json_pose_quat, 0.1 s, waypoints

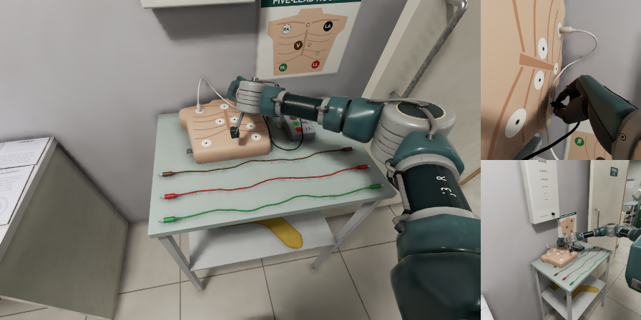R 755 -152 75, 54 -55 -64, 73 68 3, 0, tips 15 36 124, 19 58 126, 7 45 63, -10 43 56, -22 41 51. Base. Head -10 50. Camera 129 -16 527, 63 -11 -77, -17 -99 0
{"arm": {"position": [0.755, -0.152, 0.075], "rotation": [0.395, 0.366, 0.827, -0.160], "gripper": 0.000, "thumb": [0.015, 0.036, 0.124], "index": [0.019, 0.058, 0.126], "middle": [0.007, 0.045, 0.063], "ring": [-0.010, 0.043, 0.056], "little": [-0.022, 0.041, 0.051]}, "base": [0.000, 0.000, 0.000], "head": [-0.173, 0.872]}

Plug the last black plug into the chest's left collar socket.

{"arm": {"position": [0.752, -0.154, 0.064], "rotation": [0.383, 0.403, 0.810, -0.183], "thumb": [0.020, 0.064, 0.112], "index": [0.022, 0.029, 0.111], "middle": [0.006, 0.046, 0.063], "little": [-0.022, 0.042, 0.052]}, "head": [-0.168, 0.870]}
